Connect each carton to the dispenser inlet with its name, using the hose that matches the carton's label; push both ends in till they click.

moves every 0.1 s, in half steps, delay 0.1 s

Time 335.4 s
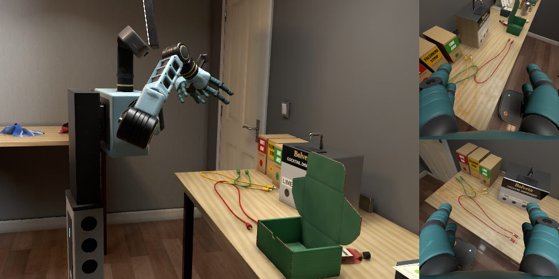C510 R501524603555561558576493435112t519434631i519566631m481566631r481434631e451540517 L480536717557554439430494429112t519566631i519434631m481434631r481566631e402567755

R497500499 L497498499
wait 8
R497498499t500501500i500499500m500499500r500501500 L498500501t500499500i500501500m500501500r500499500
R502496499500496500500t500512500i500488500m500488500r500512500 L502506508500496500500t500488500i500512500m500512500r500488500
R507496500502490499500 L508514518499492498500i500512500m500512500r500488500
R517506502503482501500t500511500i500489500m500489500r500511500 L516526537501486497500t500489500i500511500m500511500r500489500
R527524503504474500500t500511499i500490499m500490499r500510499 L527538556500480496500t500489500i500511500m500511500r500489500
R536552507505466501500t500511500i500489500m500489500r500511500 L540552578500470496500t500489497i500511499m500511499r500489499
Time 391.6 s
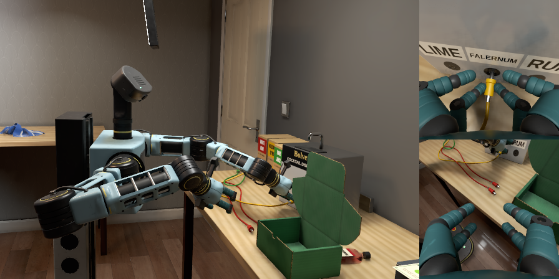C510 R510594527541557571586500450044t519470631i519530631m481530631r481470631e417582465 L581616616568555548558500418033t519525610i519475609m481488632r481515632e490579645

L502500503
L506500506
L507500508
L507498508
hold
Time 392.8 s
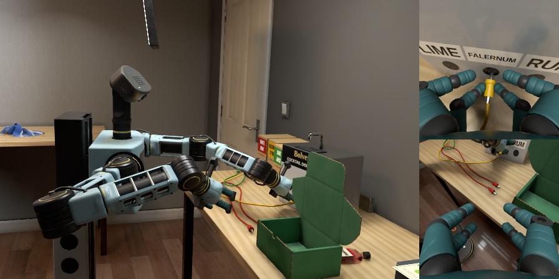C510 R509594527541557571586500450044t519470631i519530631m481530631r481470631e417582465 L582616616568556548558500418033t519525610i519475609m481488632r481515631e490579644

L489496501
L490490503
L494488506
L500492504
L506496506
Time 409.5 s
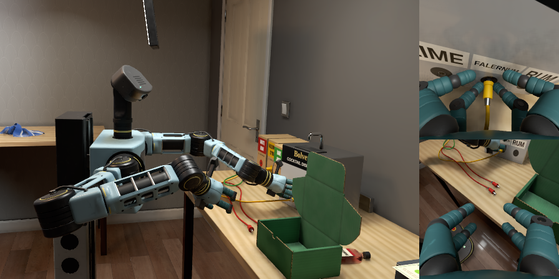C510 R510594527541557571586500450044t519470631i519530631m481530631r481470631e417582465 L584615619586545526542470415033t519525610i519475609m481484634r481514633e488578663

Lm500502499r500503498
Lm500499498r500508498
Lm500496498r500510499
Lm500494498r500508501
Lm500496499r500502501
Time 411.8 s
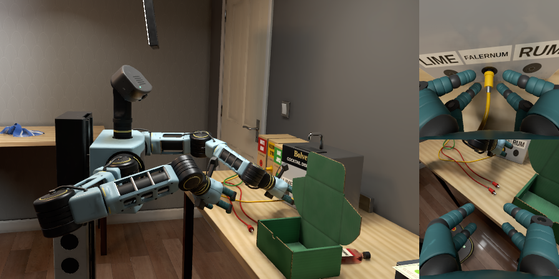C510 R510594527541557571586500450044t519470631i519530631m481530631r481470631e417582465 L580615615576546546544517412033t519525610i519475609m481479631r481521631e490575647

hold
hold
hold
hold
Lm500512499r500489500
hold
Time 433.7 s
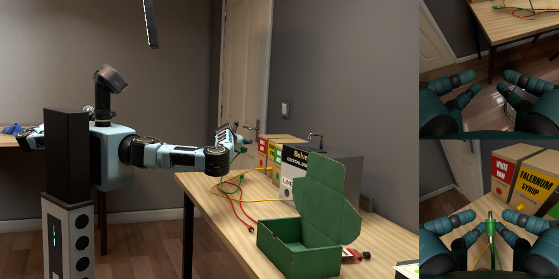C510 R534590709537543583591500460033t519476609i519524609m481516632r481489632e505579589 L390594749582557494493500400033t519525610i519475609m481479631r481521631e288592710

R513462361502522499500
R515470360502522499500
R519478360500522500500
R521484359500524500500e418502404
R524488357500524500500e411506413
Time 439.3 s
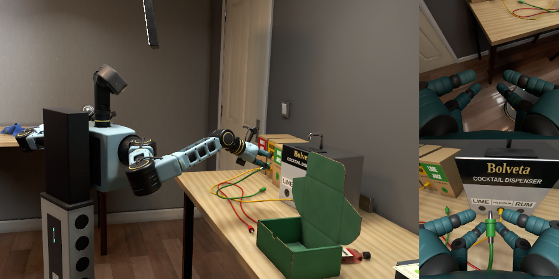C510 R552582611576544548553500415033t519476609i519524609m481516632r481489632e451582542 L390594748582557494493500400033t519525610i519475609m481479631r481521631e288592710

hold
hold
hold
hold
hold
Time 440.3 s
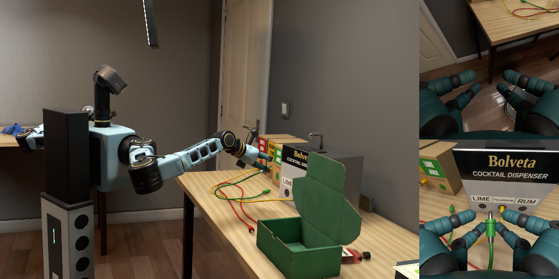C510 R553587614575547546552500414033t519476609i519524609m481516632r481489632e453581542 L390594748582557494493500400033t519525610i519475609m481479631r481521631e288592710

R520608562488512523500e578486524
R525614564487512521500e587492531
R529610559489512520500
R531594547492508514500
R530576536494506510500
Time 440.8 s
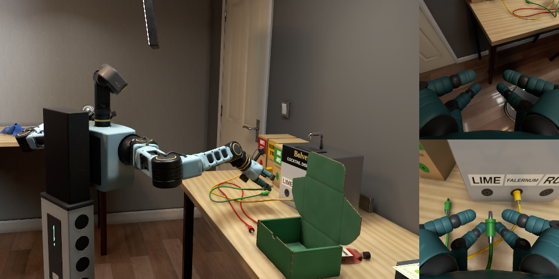C510 R558609626570562536545500411033t519476609i519524609m481516632r481489632e468578547 L390594748582557494493500400033t519525610i519475609m481479631r481521631e288592710

R525554523
R518534515
hold
R504506502
hold
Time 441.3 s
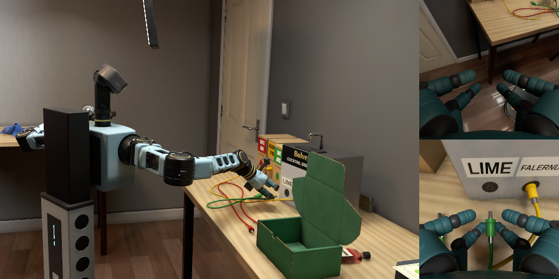C510 R562619630569565533543500410033t519476609i519524609m481516632r481489632e477577552 L390594749582557494493500400033t519525610i519475609m481479631r481521631e288592710

hold
hold
R506496503
R516494507
R529490514
R538486518502498499500
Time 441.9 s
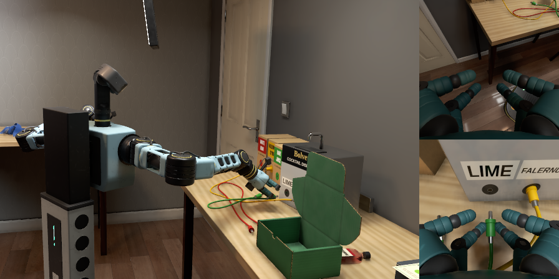C510 R564618631569565533543500410033t519476609i519524609m481516632r481489632e478578553 L390594748582557494493500400033t519525610i519475609m481479631r481521631e288592710

R537486516
R529488514501498497500
R516492507
hold
hold
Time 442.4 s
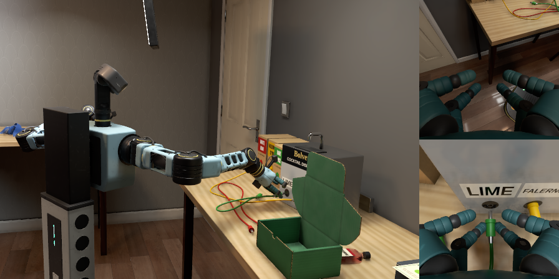C510 R570617634569564534544500410033t519476609i519524609m481516632r481489632e483578556 L390594749582557494493500400033t519525610i519475609m481479631r481521631e288592710

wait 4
R499498498
hold
hold
R505498501
R509500504
R513500506
R510500506
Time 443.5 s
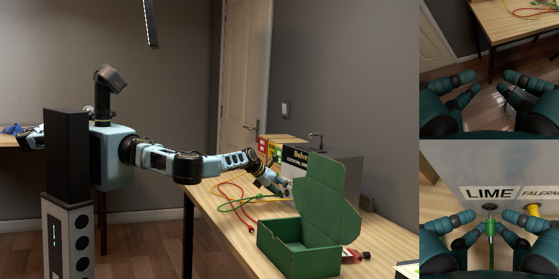C510 R571616634569564534544500410033t519476609i519524609m481516632r481489632e484578557 L390594749582557494493500400033t519525610i519475609m481479631r481521631e288592710

R510498506
R509498504
hold
hold
hold
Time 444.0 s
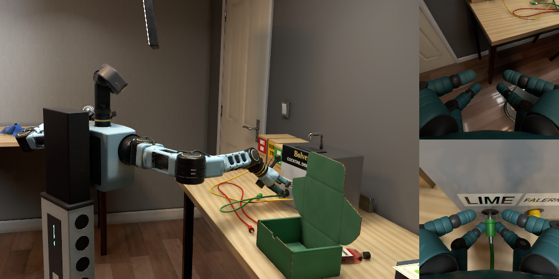C510 R574616635569564534544500410033t519476609i519524609m481516632r481489632e486578559 L390594749582557494493500400033t519525610i519475609m481479631r481521631e288592710

hold
R502498499510500497500
R503498498521500493500
R505498497529502490500
R505496497532502491500
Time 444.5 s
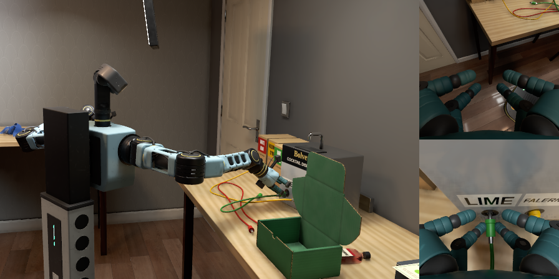C510 R574616635570561537544503410033t519476609i519524609m481515632r481489632e485578558 L390594749582557494493500400033t519525610i519475609m481479631r481521631e288592710

R508496498533504490500m500498498r500502499
R511498499531504489500m500496497r500503498
R515498505513502486500m500495496r500505497
R519500512491500484500m500493497r500508497
R515500514477500483500m500491497r500511496
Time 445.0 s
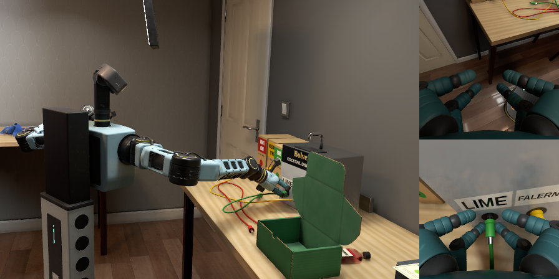C510 R575616635575548546543518412033t519476609i519524609m481516631r481487632e482578555 L389594748582557494493500400033t519525610i519475609m481479631r481521631e288592710

R512500514471500482500m500490499r500514496
R511500512469500483500
R510502513468500481500
R512502514467500482500
R512502514467500482500
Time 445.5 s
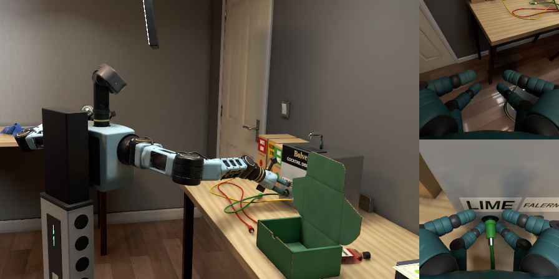C510 R576616636580548537544496410033t519476609i519524609m481516632r481488632e485579558 L389593748582557494493500400033t519525610i519475609m481479631r481521631e288592710

R511504512467500482500
R511504512468500481500m500494498r500505498
Rm500492497r500507498
R514502508488498491500m500489496r500509497
Rm500486495r500512496
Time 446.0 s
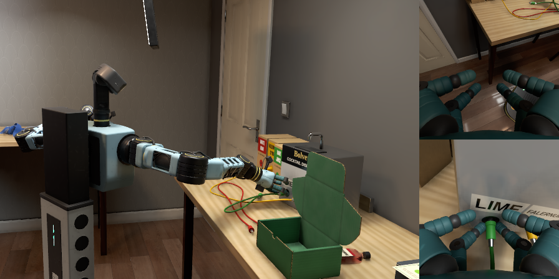C510 R576616638585546526542472414033t519476609i519524609m481517632r481488632e488579561 L389593748582557495493500400033t519525610i519475609m481479631r481521631e288592710

Rm500483494r500514496
Rm500482493
hold
R508500502r500515495
R498500497
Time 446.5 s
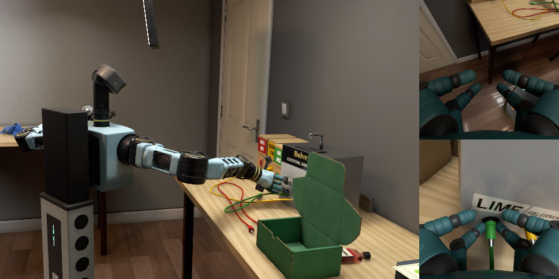C510 R576616638585546526542469415033t519476609i519524609m481517632r481488632e488579561 L389593748582557495493500400033t519525610i519475609m481479631r481521631e288592710

R493498495
Rr500516494
Rr500518492
hold
Rr500519491
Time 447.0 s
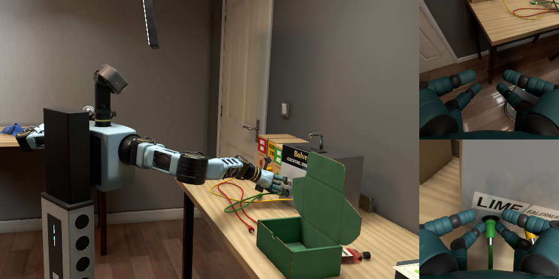C510 R575616637585545526542469415033t519476609i519524609m481516631r481488632e487578560 L390594749582557494493500400033t519525610i519475609m481479631r481521631e288592710

hold
hold
hold
R496498498
hold
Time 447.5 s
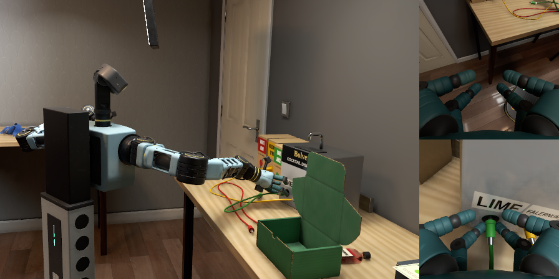C510 R575616637586545526542469415033t519476609i519524609m481516631r481488632e487578560 L390594749582557494493500400033t519525610i519475609m481479631r481521631e288592710

hold
hold
Rm500506500r500491500
Rm500510500r500490499
Rm500511499
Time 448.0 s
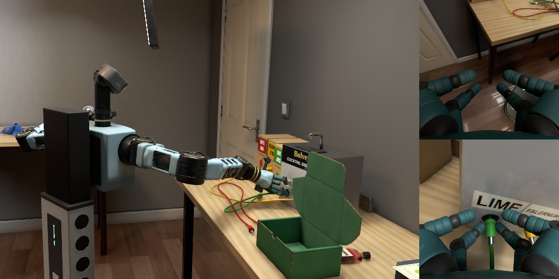C510 R575616637586545526542469415033t519476609i519524609m481518631r481486632e486578559 L390594749582557494493500400033t519525610i519475609m481479631r481521631e288592710

R499498498m500507500r500491499
R499498498m500499500r500497500
Rm500496500r500499500
Rr500502500
Rm500497500
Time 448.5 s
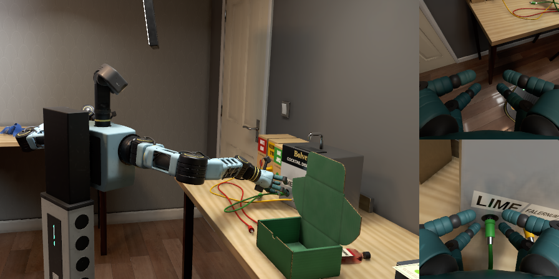C510 R575616637586545526542469415033t519476609i519524609m481523631r481477631e486578559 L390594749582557494493500400033t519525610i519475609m481479631r481521631e288592710

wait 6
R494498497e498506497
R487498494e493506492
R479498487e487504485
R471496482500502500500e480500481
R471498482e480498481
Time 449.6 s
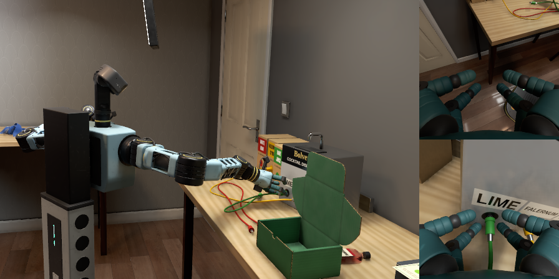C510 R573616636586545526542469415033t519476609i519524609m481521631r481479631e485579558 L390594749582557494493500400033t519525610i519475609m481479631r481521631e288592710

R478498485e484500484
R486498492
hold
hold
hold
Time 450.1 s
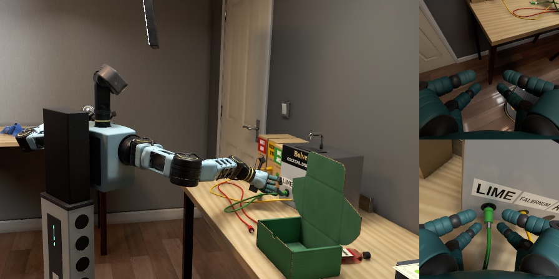C510 R569616634586545525541469414033t519476609i519524609m481521631r481479631e482579556 L390594749582557494493500400033t519525610i519475609m481479631r481521631e288592710

Rm500492500r500507500
Rm500489500r500511500
Rm500488499r500511499
Rm500491499r500510499
Rr500508499
Rm500491498r500513497
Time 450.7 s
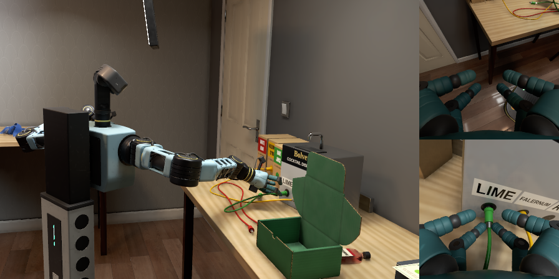C510 R569616634586545525541469414033t519476609i519524609m481511631r481488631e482579556 L390594749582557494493500400033t519525610i519475609m481479631r481521631e288592710

Rm500487496r500514496
Rm500484494r500516494
Rm500482492r500518491
Rm500481491
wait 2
R509498504
R517498506503500501500
R519496505512500505500
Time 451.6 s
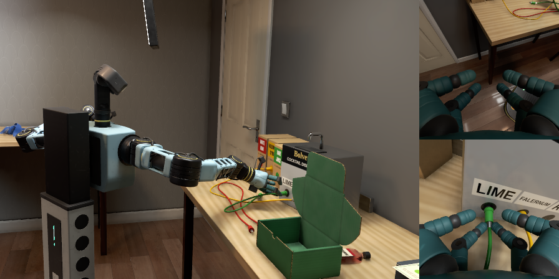C510 R569616634586545525541469414033t519476609i519524609m481510632r481490632e482579556 L390594749582557494493500400033t519525610i519475609m481479631r481521631e288592710

R518498503522500510500
R519498501530500513500
R518500499534500515500m500494497r500508497
R518500499536500514500m500491495r500511495
R518502499537500516500m500488494r500515494
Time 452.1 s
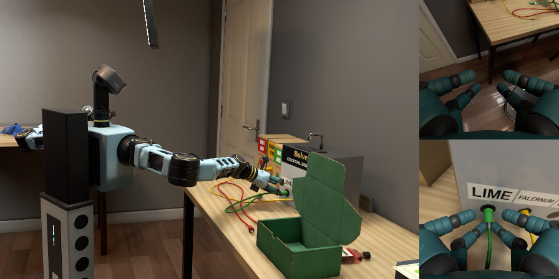C510 R570615633582547531543484411033t519476609i519524609m481510632r481489631e481579555 L389593748582557494493500400033t519525610i519475609m481479631r481521631e288592710

R518500499537500516500m500484492r500517493
R518502499537500516500m500483492r500516493
R519502496536500514500m500483493r500516494
R518504499536500514500
R518504499536500514500e497502495
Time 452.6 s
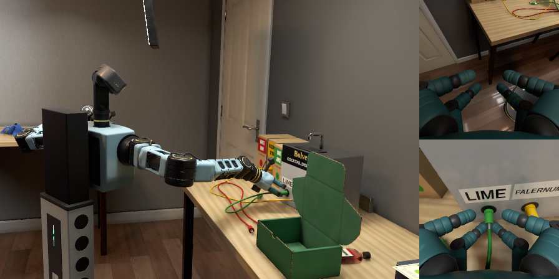C510 R571615633577547543543512410033t519476609i519524609m481510631r481490631e479579553 L389593748582557494493500400033t519525610i519475609m481479631r481521631e288592710

R515502498534500515500e496504498
R512500498525500511500
hold
R513500502
hold
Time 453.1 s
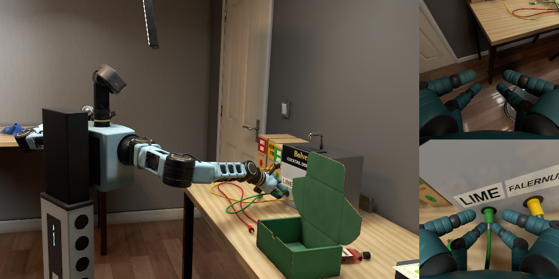C510 R572615632572545553541533415033t519476609i519524609m481510631r481489631e477579552 L389594748582557494493500400033t519525610i519475609m481479631r481521631e288592710

hold
hold
hold
hold
hold
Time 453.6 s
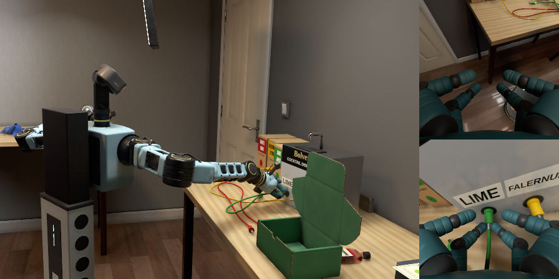C510 R572615632572545553541534415033t519476609i519524609m481510631r481489632e477579552 L389594748582557494493500400033t519525610i519475609m481479631r481521631e288592710

hold
hold
hold
hold
hold
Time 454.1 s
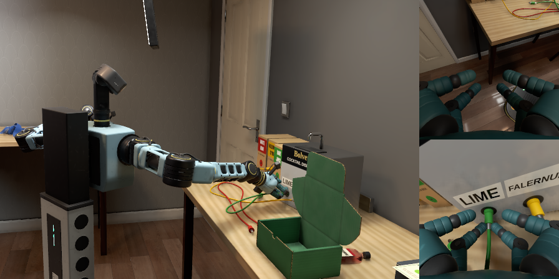C510 R572615632572545553541534415033t519476609i519524609m481510631r481489632e477579552 L389594748582557494493500400033t519525610i519475609m481479631r481521631e288592710

hold
hold
hold
hold
hold
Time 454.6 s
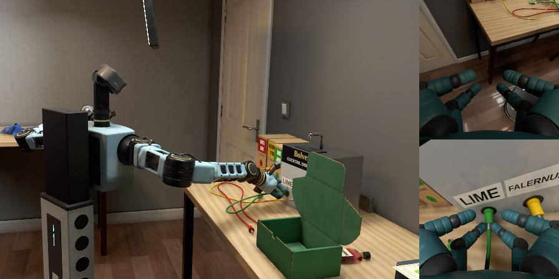C510 R572615632572545553541534415033t519476609i519524609m481510631r481489632e477579552 L389594748582557494493500400033t519525610i519475609m481479631r481521631e288592710

hold
R502500499
R493498495
R492498493
hold
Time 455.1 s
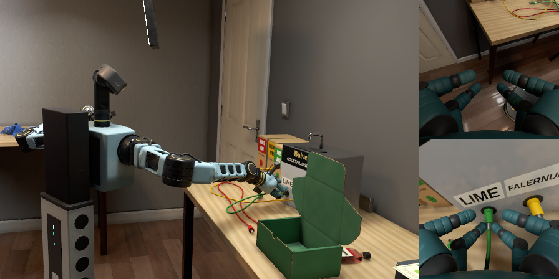C510 R572615632572545553541534415033t519476609i519524609m481510631r481489632e477579552 L389594748582557494493500400033t519525610i519475609m481479631r481521631e288592710

Rm500495499r500507497
Rm500492498r500511495
Rm500489496r500515493
Rm500485494r500517492
Rm500483492r500519491
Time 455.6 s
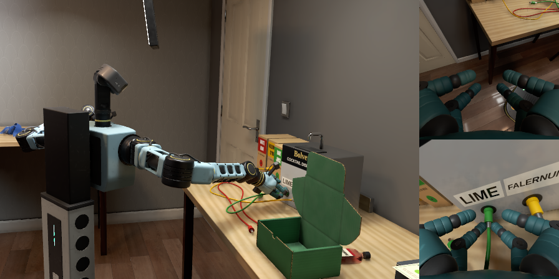C510 R572615632572545553541534415033t519476609i519524609m481510632r481488632e476579551 L390594749582557494493500400033t519525610i519475609m481479631r481521631e288592710

Rm500482491
hold
hold
hold
hold
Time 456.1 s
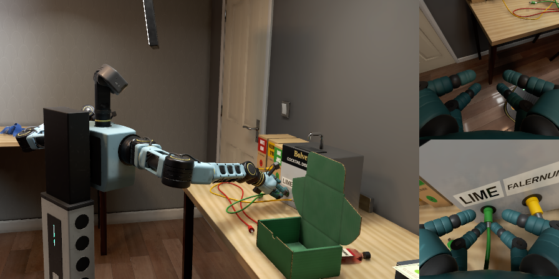C510 R572616632572544553541534415033t519476609i519524609m481509632r481488632e476579551 L390594749582557494493500400033t519525610i519475609m481479631r481521631e288592710

hold
hold
hold
hold
hold
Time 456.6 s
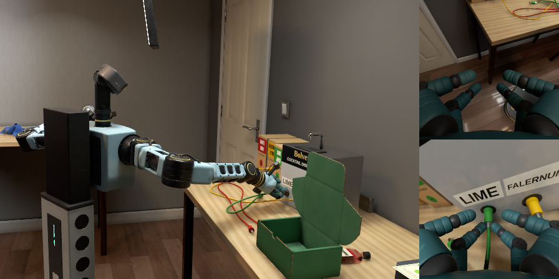C510 R572616632572544553541534415033t519476609i519524609m481509632r481488632e476579551 L390594749582557494493500400033t519525610i519475609m481479631r481521631e288592710

hold
hold
hold
hold
hold
